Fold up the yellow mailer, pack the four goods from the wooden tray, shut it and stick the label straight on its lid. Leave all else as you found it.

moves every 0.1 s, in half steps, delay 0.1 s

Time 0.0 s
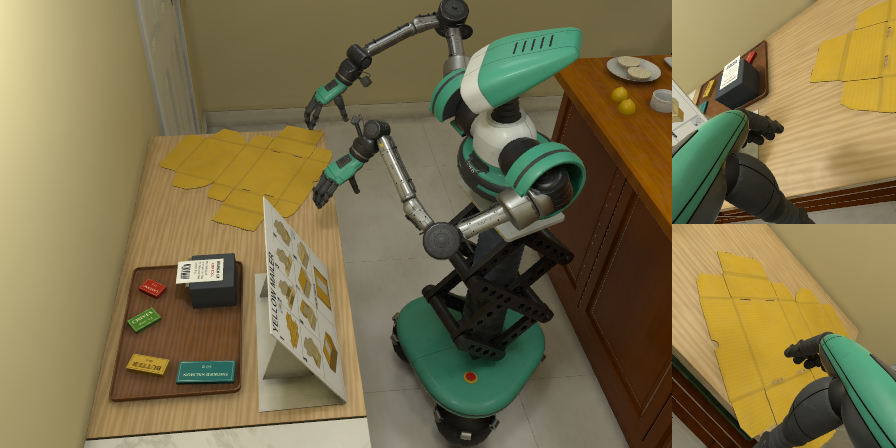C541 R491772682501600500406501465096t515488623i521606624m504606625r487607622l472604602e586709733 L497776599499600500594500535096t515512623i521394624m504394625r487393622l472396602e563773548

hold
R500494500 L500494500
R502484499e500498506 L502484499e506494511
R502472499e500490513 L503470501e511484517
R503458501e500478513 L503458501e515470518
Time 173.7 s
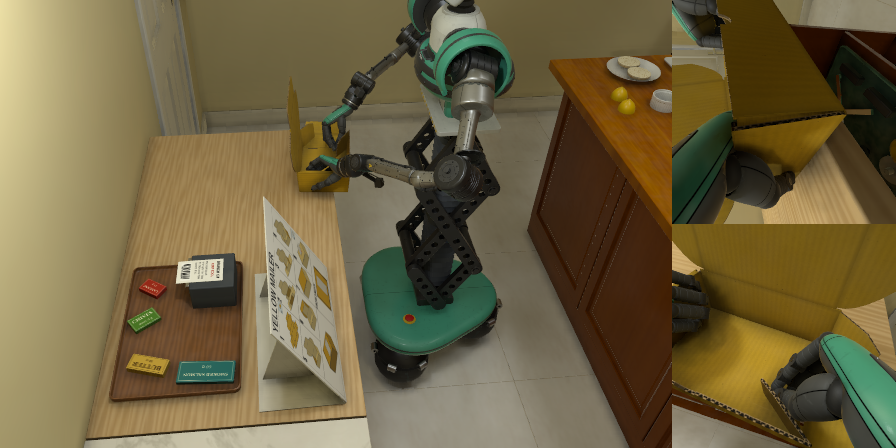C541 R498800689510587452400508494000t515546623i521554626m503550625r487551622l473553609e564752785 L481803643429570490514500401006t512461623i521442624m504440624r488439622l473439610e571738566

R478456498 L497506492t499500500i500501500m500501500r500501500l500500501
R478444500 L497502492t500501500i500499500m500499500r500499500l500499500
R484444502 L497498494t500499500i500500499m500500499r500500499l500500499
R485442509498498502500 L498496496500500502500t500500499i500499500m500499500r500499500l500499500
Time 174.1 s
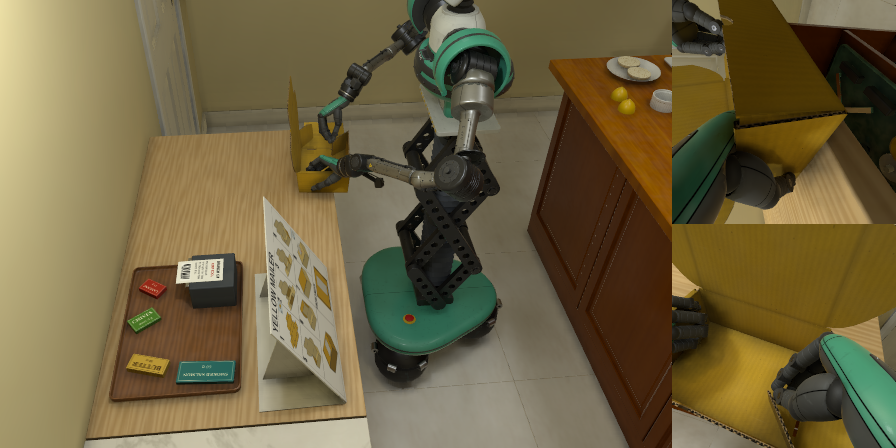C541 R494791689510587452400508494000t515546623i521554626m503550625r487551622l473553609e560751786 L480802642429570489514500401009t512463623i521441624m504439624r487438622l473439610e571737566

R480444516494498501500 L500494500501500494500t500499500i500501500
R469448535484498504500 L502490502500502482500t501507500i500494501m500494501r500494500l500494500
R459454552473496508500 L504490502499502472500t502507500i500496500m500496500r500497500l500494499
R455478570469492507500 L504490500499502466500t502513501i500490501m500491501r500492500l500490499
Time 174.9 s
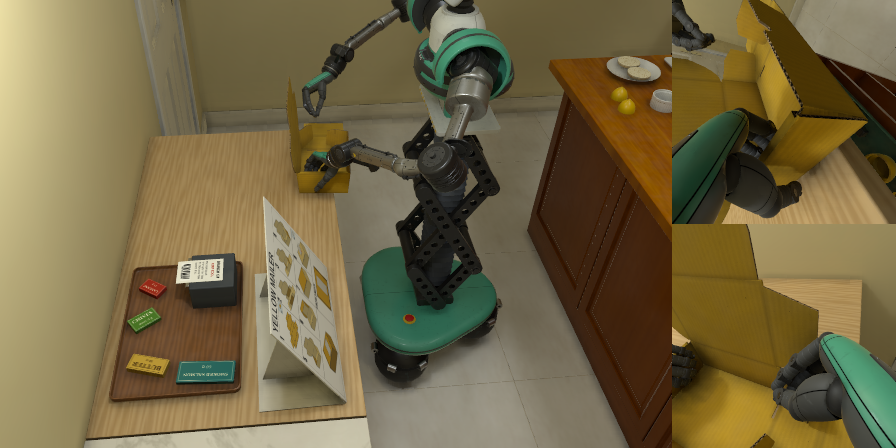C541 R481778708510571430401500485000t515546623i521554626m503550625r487551622l473553609e560728802 L482800642453588491510495401033t514476624i521429626m504429626r487429622l473427609e560728564

R471526548484496502500e511518495 L504498500500502478500t500502500i500498500m500498500r500499500l500499500
R462542545480492502500e523582466 L504498502499504472500t500503500i500498500m500498500r500499500l500499500
R455560534478488502500e516618439 L504500504499504466500t500503500i500497500m500497500r500497500l500497500
R448572515478488502500e490616419 L502500504499504464500t500511500i500489500m500489500r500489500l500489499
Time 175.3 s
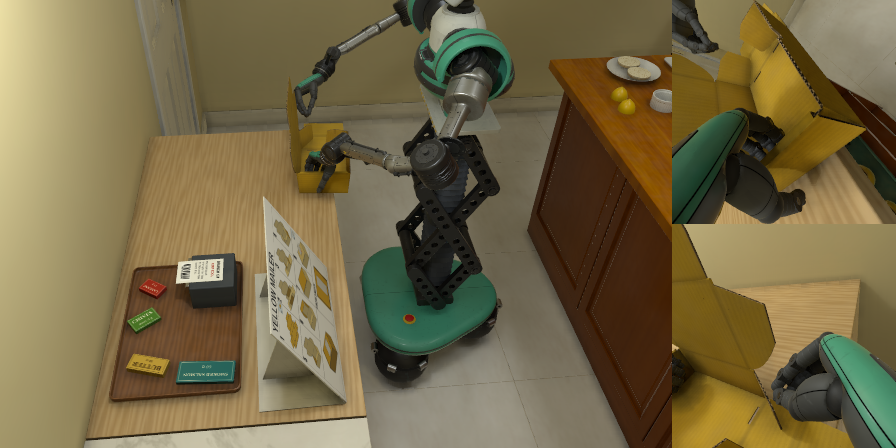C541 R473785717513561422402496481000t515546623i521554626m503550625r487551622l473553609e561732801 L484800642470595491507493400049t515484624i521420626m504421626r487422622l473420610e555727565

R454568498484490502500e471586423 L502502502499504464500t500503500i500497500m500497500r500496500l500497500
R474538494492494501500 L502502502499504464500t500506500i500495500m500495500r500495500l500495499
L504504502501504470500t500509500i500492500m500492500r500492500l500495499
L504506502500502484500t500515500i500486500m500485500r500486500l500490497
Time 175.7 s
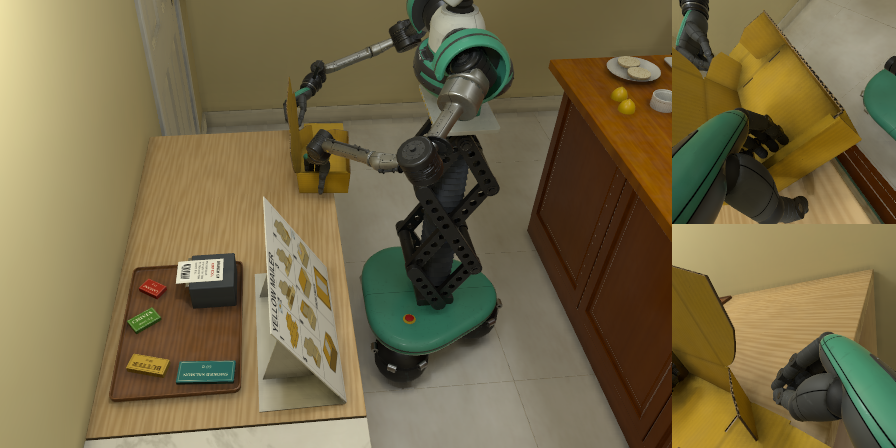C541 R466796717518553417403493475000t515546623i521554626m503550625r487551622l473553609e558750786 L485800643496600491501492400065t515492624i521412626m504413626r487414622l473412609e548728570

L502508500t500517499i499487499m500483499r500483500l500488495
L500512498t500513498i499492499r500489499l499489494
L500512500i500494499r500492499l499492496
L500512500m500498500
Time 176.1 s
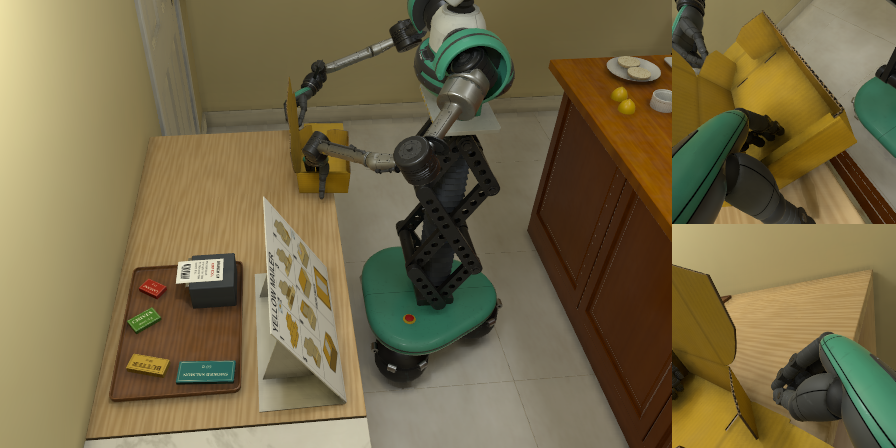C541 R466796717517553417403493475000t515546623i521554626m503550625r487551622l473553609e558749787 L486802643500600491501491400096t515510623i521397625m504395625r487396622l473399604e546729572

L500512500
R500500500 L502514500
L502516498
L502516498
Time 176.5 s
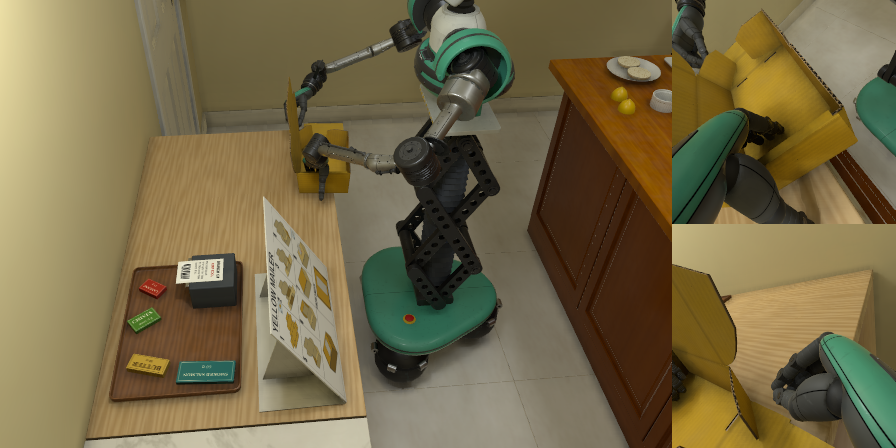C541 R466796717517553417403493475000t515546623i521554626m503550625r487551622l473553609e558749786 L486803643499600493501493400096t515512623i521396625m504395624r487393621l472396602e546730573

Lm499498501
hold
Lm499497502
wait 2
L500516498m499496501
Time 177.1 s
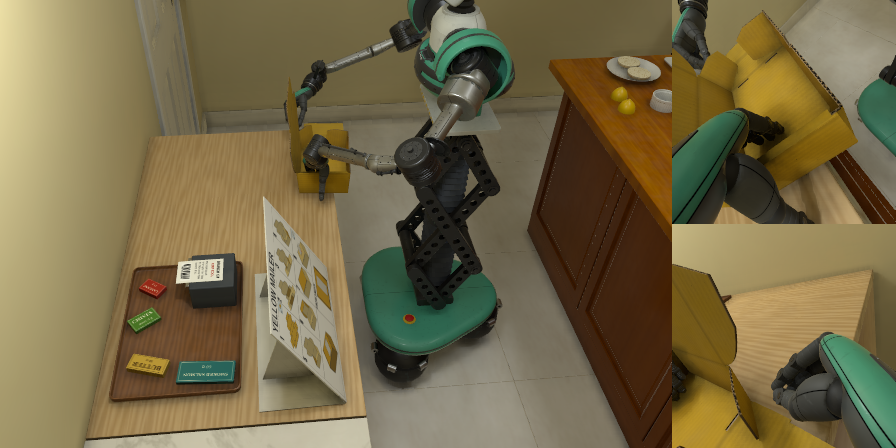C541 R466796717517553417403493475000t515546623i521554626m503550625r487551622l473553609e558749786 L486803643499600494501494400096t515512623i521396625m504395625r487393621l472396602e546730573

hold
Lm499495501
Lm498495501
hold
Lm498494500
hold
hold
Lm498494500
hold
hold
Lm497493499
hold
hold
hold
hold
Lm498493500
hold
hold
hold
hold
Lm497492500
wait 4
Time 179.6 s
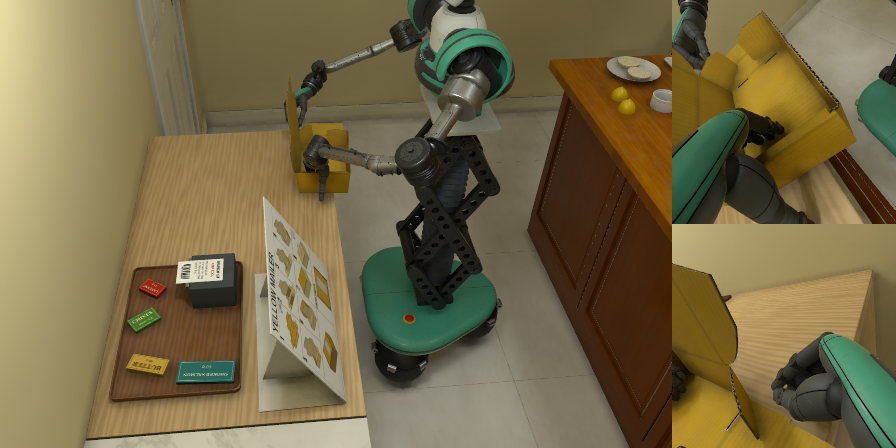C541 R467796717517553417403493475000t515546623i521554626m503550625r487551622l473553609e558749786 L486803643499600494500494400096t515512623i521396625m504394626r487393621l472396602e546730573

hold
hold
hold
hold
hold
Lm498491500
hold
hold
hold
Lm497491499
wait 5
Lm497491498
hold
hold
hold
hold
